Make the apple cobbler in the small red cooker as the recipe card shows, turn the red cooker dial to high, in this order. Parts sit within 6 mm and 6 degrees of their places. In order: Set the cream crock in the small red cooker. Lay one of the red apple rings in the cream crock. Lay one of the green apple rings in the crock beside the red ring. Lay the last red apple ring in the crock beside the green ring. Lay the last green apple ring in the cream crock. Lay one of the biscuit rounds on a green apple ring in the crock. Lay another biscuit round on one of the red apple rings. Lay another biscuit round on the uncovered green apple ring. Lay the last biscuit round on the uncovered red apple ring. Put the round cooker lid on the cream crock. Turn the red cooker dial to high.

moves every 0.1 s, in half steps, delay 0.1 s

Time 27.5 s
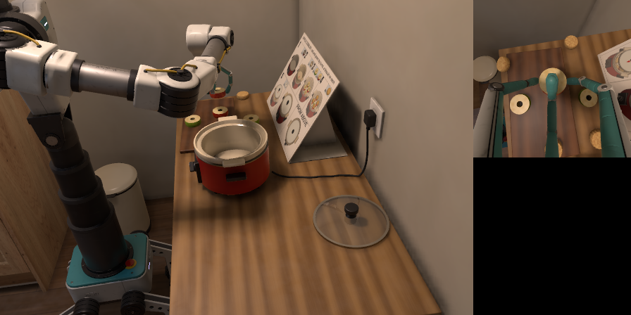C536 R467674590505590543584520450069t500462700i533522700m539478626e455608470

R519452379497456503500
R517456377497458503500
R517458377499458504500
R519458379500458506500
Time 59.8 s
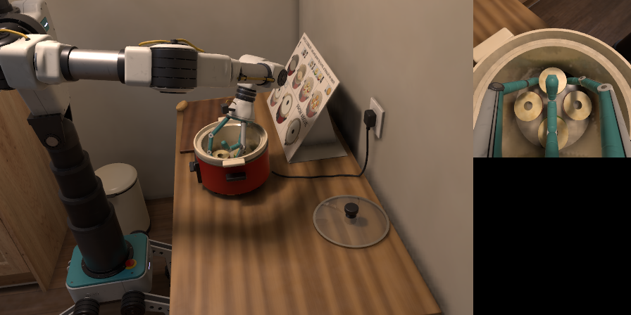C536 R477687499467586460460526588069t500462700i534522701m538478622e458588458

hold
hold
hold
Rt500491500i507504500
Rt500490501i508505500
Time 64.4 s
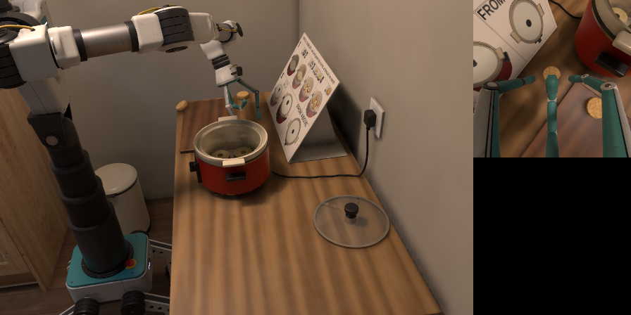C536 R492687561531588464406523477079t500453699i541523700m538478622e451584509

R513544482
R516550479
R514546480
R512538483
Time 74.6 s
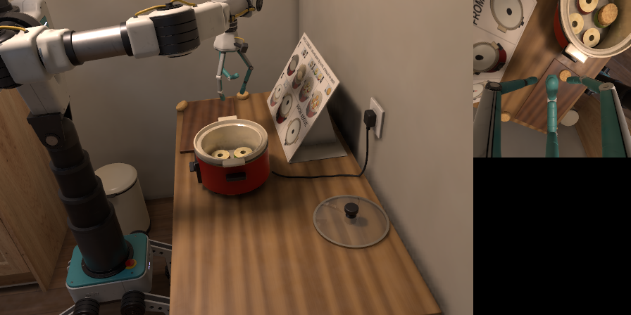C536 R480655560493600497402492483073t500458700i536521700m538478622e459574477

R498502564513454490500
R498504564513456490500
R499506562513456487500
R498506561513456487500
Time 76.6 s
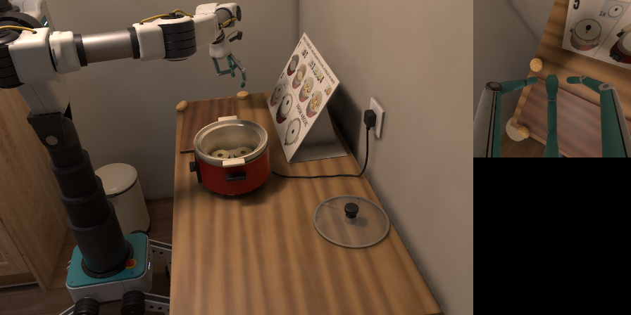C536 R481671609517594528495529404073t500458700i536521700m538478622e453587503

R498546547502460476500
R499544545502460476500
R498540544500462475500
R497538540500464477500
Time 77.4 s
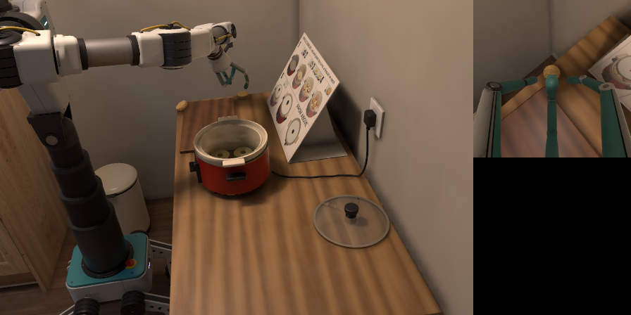C536 R482686625526588539545525415073t500458700i536521700m538478622e449596511

hold
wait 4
R497500500
R497500497
hold
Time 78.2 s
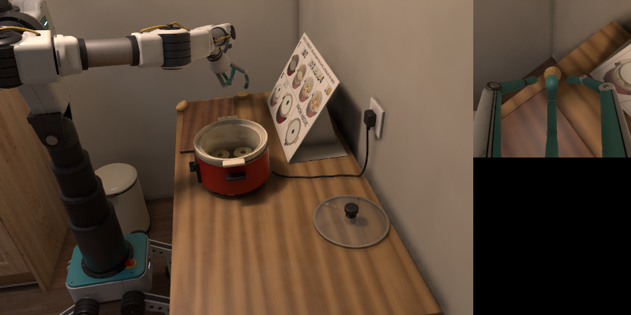C536 R482686625527588540548524416073t500458700i536521700m538478622e448597512

hold
hold
hold
R503514509
R507530516
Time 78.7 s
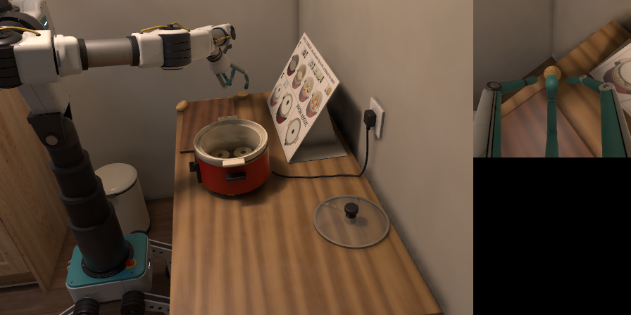C536 R482687625527588540548524416073t500458700i536521700m538478622e449597511

R511546523
R514548526
R511544523
R510536519
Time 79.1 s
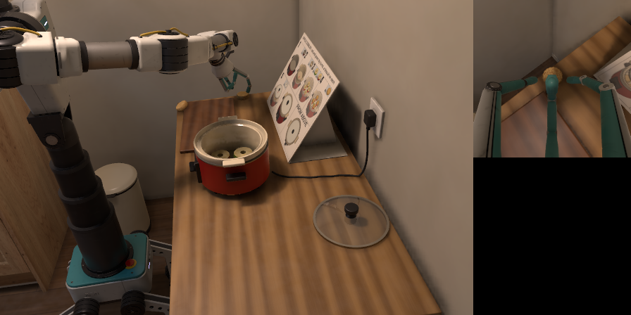C536 R484693628526588540548524416073t500458700i536521700m538478622e445602516

R507528513
R505522511
hold
hold
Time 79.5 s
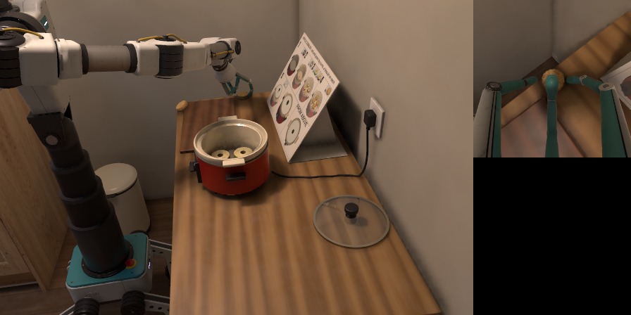C536 R486699631526588540548524416073t500458700i536521700m538478622e441607521

hold
hold
Rt500508500i493496500
Rt500506500i494496500
Rt500506500i494496500
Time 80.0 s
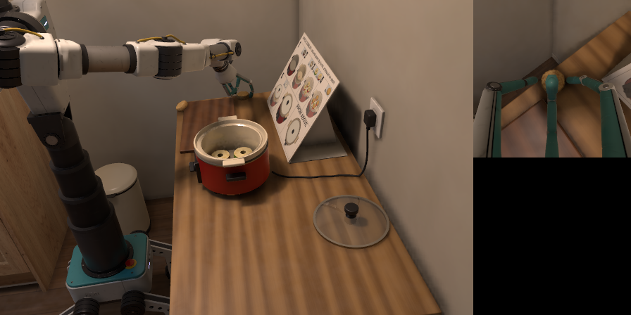C536 R486700631527588540548524416070t500460700i535520700m538478622e440607522

Rt500506500i494496500
Ri494496500
Rt500506501i494496500
Rt500506500
hold
R499500499
hold
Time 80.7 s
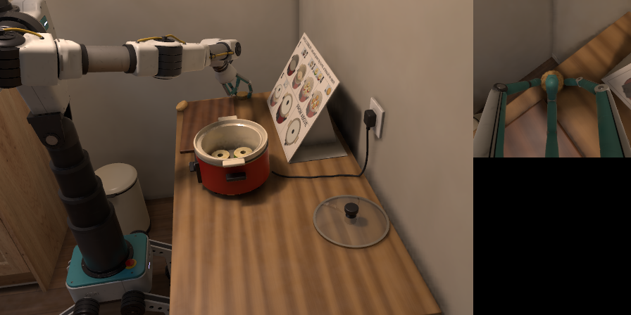C536 R486700632527587540548524416062t500467701i529518701m538478622e440607522

hold
R499480499499496501500
R500460497496490501500
R499430490494482500500
R499412479493474501500
R498400452490466501500
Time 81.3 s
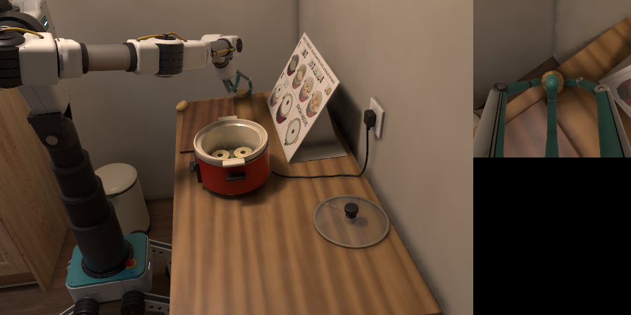C536 R486695631524588540552523418061t500467701i529519701m538478622e442605520

R498400429490460504500
R496408407491458503500
R494420394493458504500
R493432384493458504500
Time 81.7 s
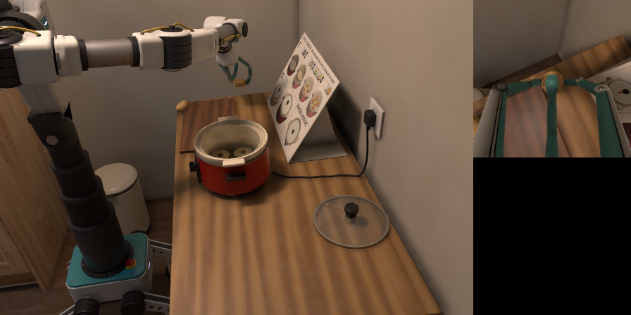C536 R486679621516591539568519430061t500467701i529519701m538478622e451596507

R492438380493458504500
R492448377494458503500
R490452375496460504500
R492460374497462506500
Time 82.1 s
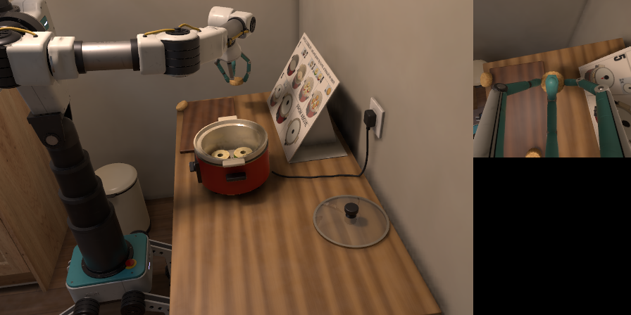C536 R485669603506592539582518445061t500467701i529519701m538478622e457591487

R492464374497462506500
R493468373499462504500
R491470373499464504500e493494392
R492470371501464504500
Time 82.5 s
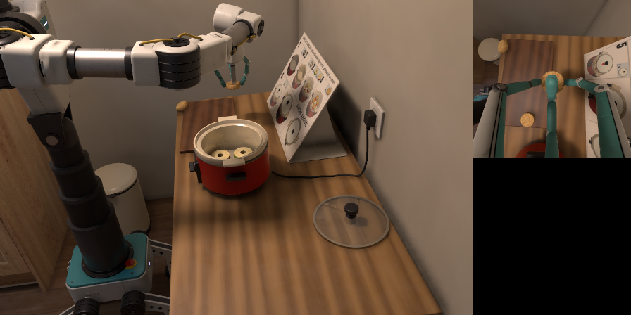C536 R483662579495593538593518467061t500467701i529519701m538478622e459590467

R492470371501464504500
R493472373501464504500
R491474373501464504500
R492472374504464504500
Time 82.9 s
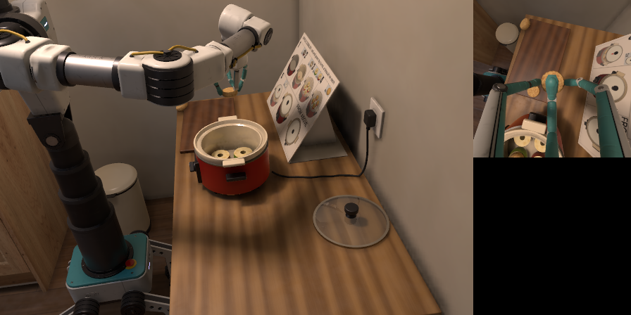C536 R482657556485592536597520488061t500467701i529519701m538478622e456589448

R491472373504466504500
R491476373504466504500
R491480373506466506500e463498422
R489494374507464504500e461502426
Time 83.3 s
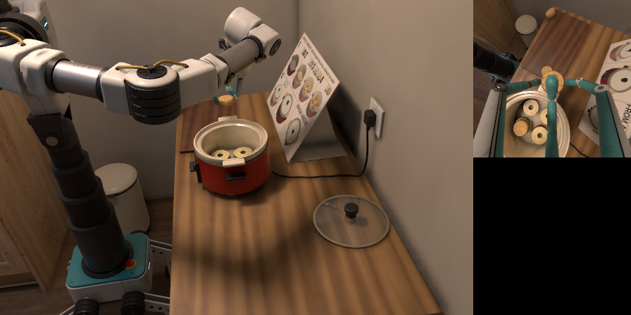C536 R480653534476591535597522508061t500467701i529519701m538478622e451590432

R489512377507466504500e461512434
R484548401507470504500e464524446
R484580429506478503500
R484606466503486503500
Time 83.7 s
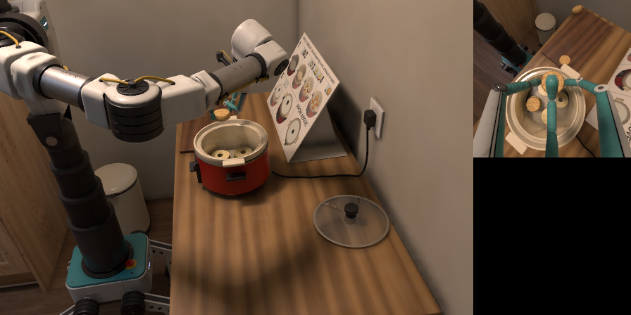C536 R478654512467588534593523528061t500467701i529519701m538478622e444591420

R485614493
R486606508
R487590513
R491566508
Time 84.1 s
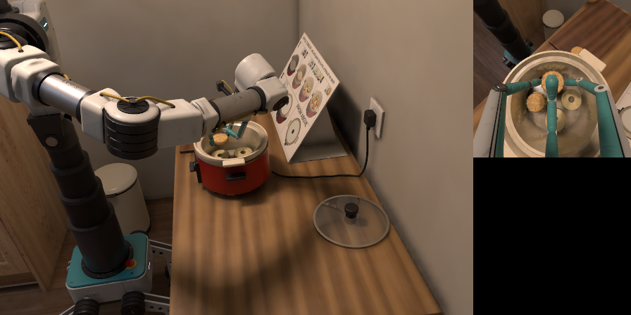C536 R476673508464587533591525535061t500467701i529519701m538478622e442599419

R494546506
R496526504
hold
R497500503
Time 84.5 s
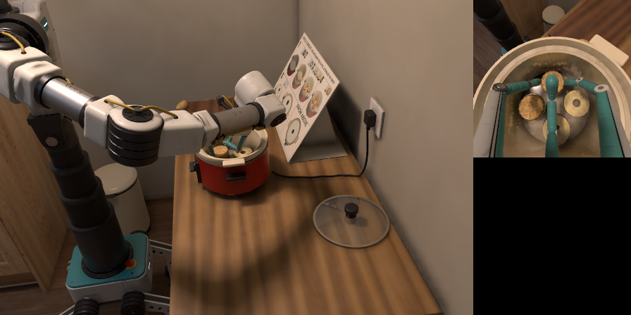C536 R475683509464587533591525534061t500467701i529519701m538478622e442604421

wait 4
R497496503
hold
hold
Rt500492500i507504500
hold
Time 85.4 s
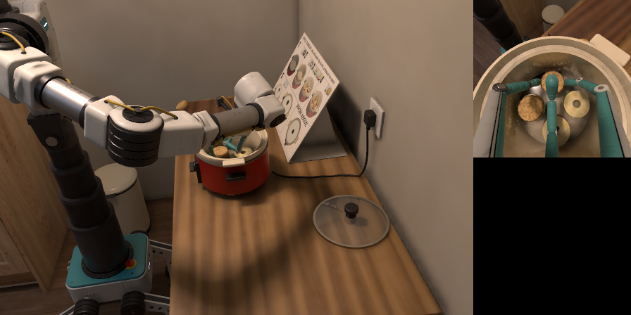C536 R475683509464587533591524534062t500467701i529519701m538478622e442604421

Rt500491501i508505501
Rt500494500i504501500
Rt500497499i501499499
Rt500500499i500498499
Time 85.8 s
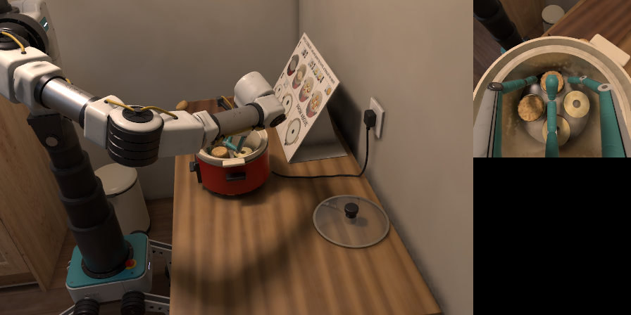C536 R475683510464587533591524534075t500456701i537523701m538478622e442604421

Rt500502499i500499499
Ri500499499
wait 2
R500478500
R504454499
R507422496
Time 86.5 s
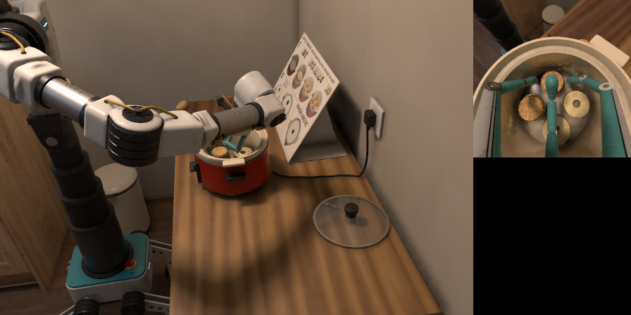C536 R475681509464587533591524534073t500458700i536521700m538478622e442604421

R506402497
R497390517499498496500e507452496
R487390544500496492500e514448506
R468414582499492487500
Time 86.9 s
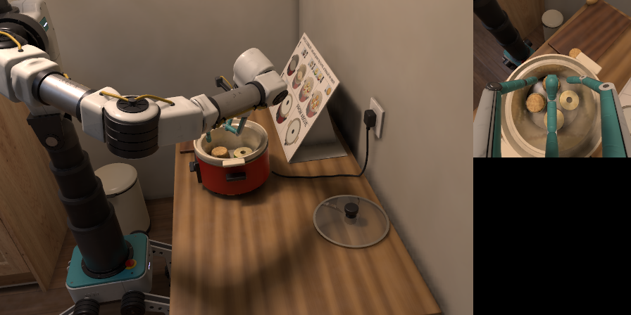C536 R476668509465588533591524534073t500458700i537521700m538478622e442598419

R455446608499490484500
R444476626499488482500
R442496632499488482500
R440510631499488482500
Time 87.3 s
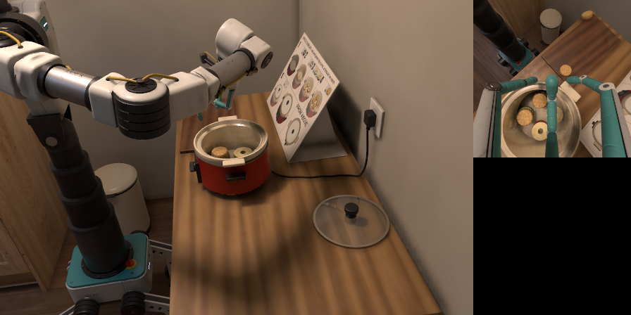C536 R470657525471591531591516539073t500458700i537521700m538478622e447592426

R439518629499488482500e536500583
R440524628500488480500e534500590
R440528628500488480500e531500598
R440532628499490482500
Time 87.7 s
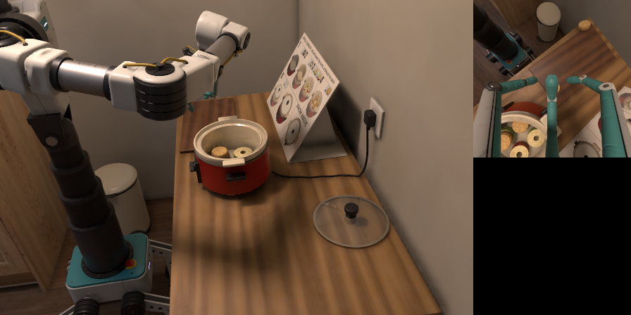C536 R459660549480594528588505546073t500458700i537521700m538478622e454591441

R442532626499490482500
R442536626497490483500
R440536625497488483500
R440536628497488483500
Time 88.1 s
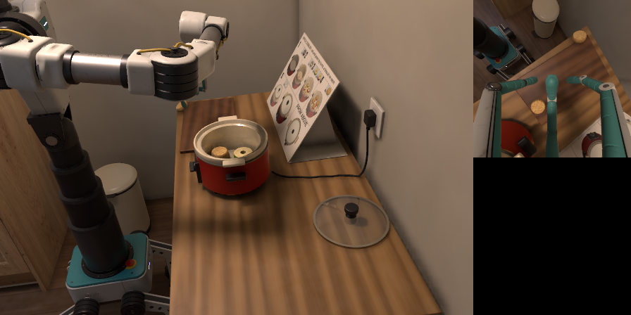C536 R450667571488596525585497552073t500458700i537521700m538478622e458592461

R442536626497488480500
R442536626497488480500
R442536624496488482500
R445534618497490483500
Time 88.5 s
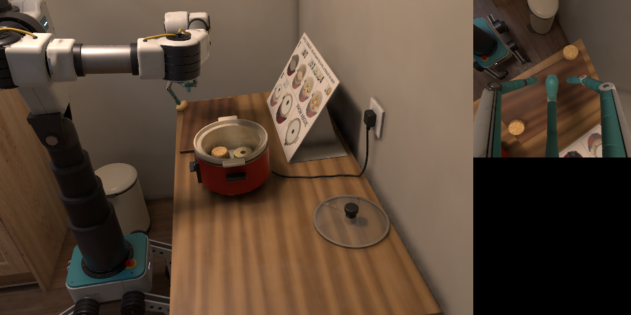C536 R442673589496597523581490557073t500458700i537521700m538478622e457593485

R448530607496490484500
R458524588499492487500
R466518569499494490500
R480512542
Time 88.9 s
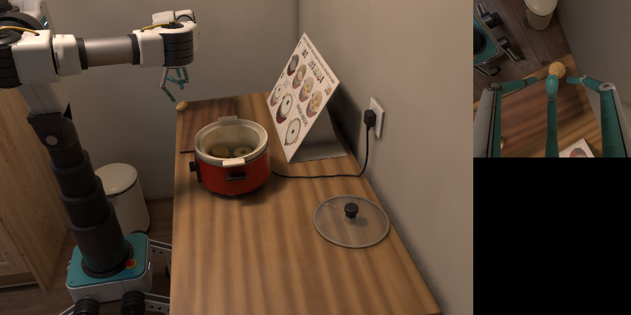C536 R433679609503598520576484563073t500458700i537521700m538478622e451594507

hold
hold
R499498499501500499500
hold
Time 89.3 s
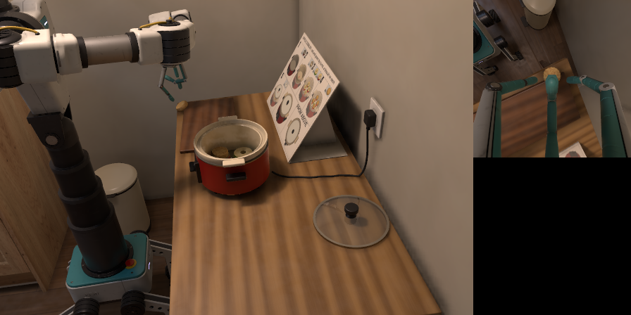C536 R431680613505598520575483564073t500458700i537521700m538478622e448594513

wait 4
R499498499
hold
hold
hold
R499516504
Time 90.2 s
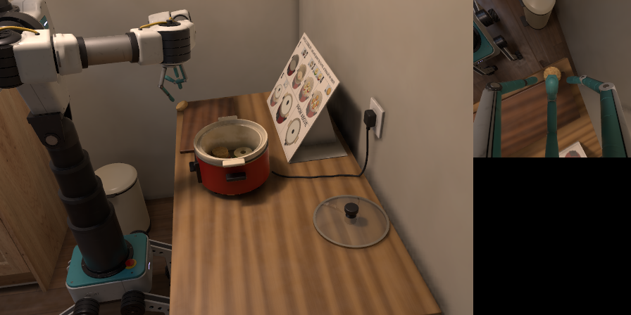C536 R431680613505598521575482564073t500458700i537521700m538478622e449594512

R500534508
R500552511
R501556513
R501552510
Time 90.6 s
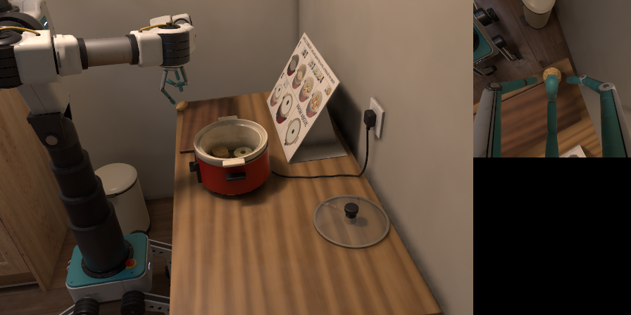C536 R432685614505598521575482564073t500458700i537521700m538478622e448597514

R501542510
R501532507
R500524506
hold
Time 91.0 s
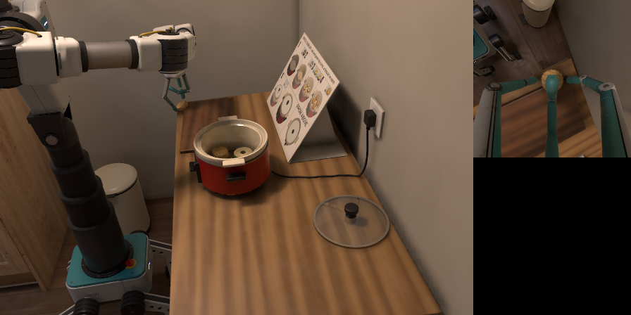C536 R432693615505598520575483564073t500458700i537521700m538478622e445601516

hold
R497500500
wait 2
Rt500508500i493496500
Rt500507500i494496500
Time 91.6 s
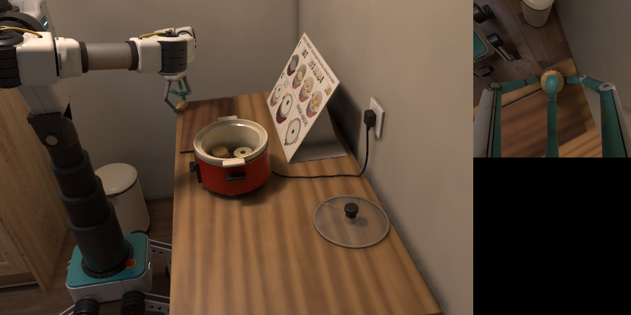C536 R432695616505598521575482564073t500458700i537521700m538478622e445602516

Rt500506500i494497500
Rt500506500i494497500
hold
Rt500506500i495496500
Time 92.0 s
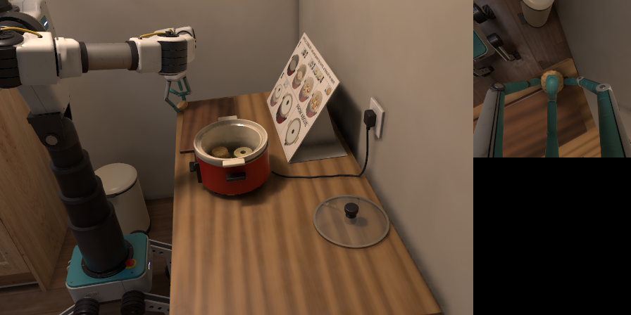C536 R432695616505598521575482564063t500465700i530518700m538478622e445602516

Rt500507500
Rt500506500
hold
hold
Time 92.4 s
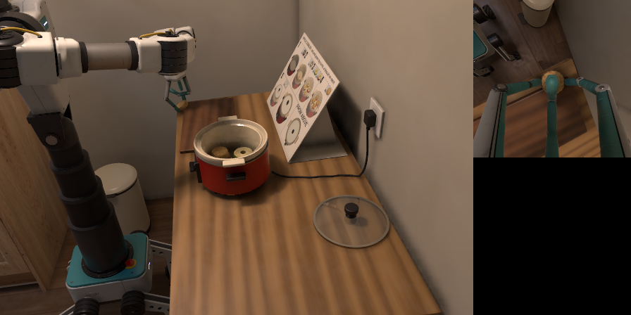C536 R432695616505598521575482564062t500468701i530519701m538478622e445602516

R501482496500506500500
R504462490501514501500
R507438482504524501500
R510422473504532501500
